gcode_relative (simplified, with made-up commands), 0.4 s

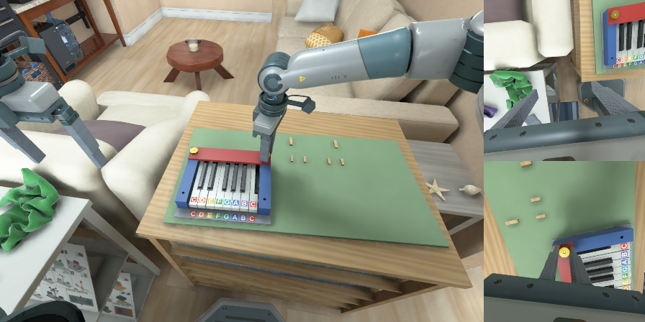R 580 -26 86, 0 0 -100, -94 35 0, 23. L 395 400 236, 0 0 -100, 0 -100 0, 128. Base. Camera 131 9 586, 64 6 -77, 9 -100 0

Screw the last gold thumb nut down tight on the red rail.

T1 G91 G1 X0.0 Y0.0 Z1.0 A-0.1 B0.1 C-48.5 S0.5
